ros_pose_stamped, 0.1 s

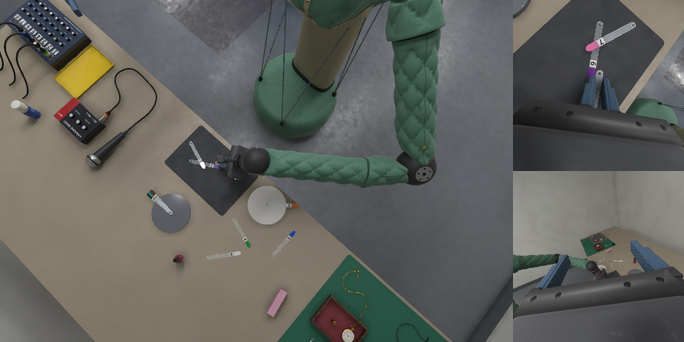R 675 -130 538, 23 97 -7, 97 -23 -3, 110. L 695 184 18, 33 -51 -80, -84 -54 0, 12. Camera 773 435 1071, -14 -13 -98, -72 69 1
right_pose: {position: {x: 0.6748, y: -0.1297, z: 0.5377}, orientation: {x: -0.580, y: -0.445, z: -0.528, w: 0.431}}
right_gripper: {position: 0.1100}
left_pose: {position: {x: 0.6950, y: 0.1841, z: 0.0176}, orientation: {x: 0.831, y: -0.455, z: 0.280, w: 0.154}}
left_gripper: {position: 0.0118}

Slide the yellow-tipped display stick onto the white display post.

right_pose: {position: {x: 0.6746, y: -0.1295, z: 0.5379}, orientation: {x: -0.580, y: -0.446, z: -0.529, w: 0.430}}
left_pose: {position: {x: 0.6946, y: 0.1842, z: 0.0211}, orientation: {x: 0.832, y: -0.455, z: 0.278, w: 0.153}}
left_gripper: {position: 0.0002}
